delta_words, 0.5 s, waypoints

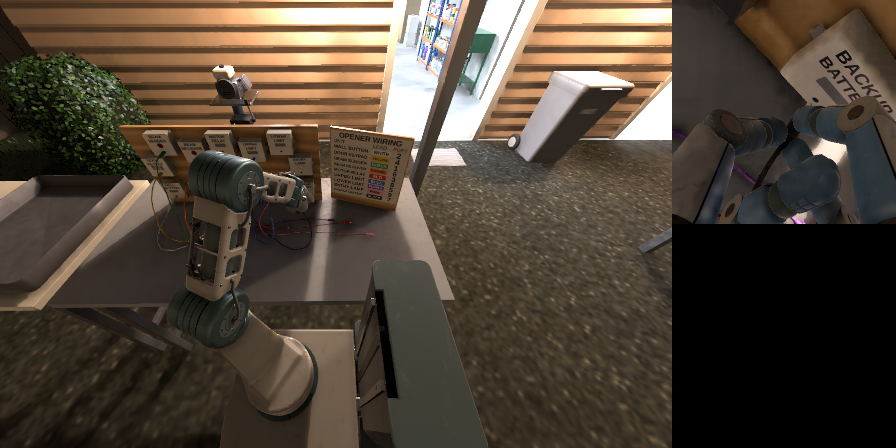R -150 638 705, -5 72 69, 100 1 6, 3, tips 0 -10 157, 23 0 158, 0 12 156, 24 0 99. Base. Head -90 48. Camera 727, 0 74 67, 100 0 0

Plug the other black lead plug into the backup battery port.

R right 7 down 13 away 16 tipnear 1 cw 1 close 3t500505497i499500500m500494497r500500500 B500500500 E501500
